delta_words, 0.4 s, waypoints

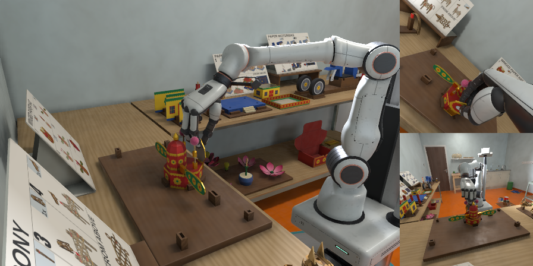R 0 392 916, -9 100 4, -83 -5 -55, 3, tips 21 53 176, 33 78 177, 9 76 178, -15 61 79, -31 59 72. Base. Camera 542, 0 37 93, 100 0 0

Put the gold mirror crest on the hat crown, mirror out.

R right 1 up 39 away 5 open 40t500478501i500522501m500523500r501496509l501496509 B500500500
